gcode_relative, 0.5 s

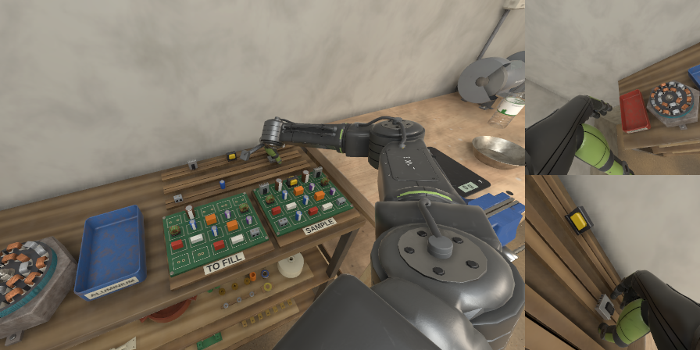R 550 -530 12, -10 -40 -91, 96 -29 2, 28, tips 15 17 124, 15 76 125, 6 43 74, -10 40 65, -22 39 60. L 462 371 330, 0 0 -100, -100 0 0, 96, tips 15 12 123, 21 -106 124, 4 -106 125, -13 -107 122, -28 -104 102. Base. Head -42 43. Camera 84 -55 545, 54 -48 -69, -66 -75 0

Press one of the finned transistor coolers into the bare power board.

T1 G91 G1 X1.2 Y3.8 Z16.4 A-7.1 B2.3 C-0.7 S27.9
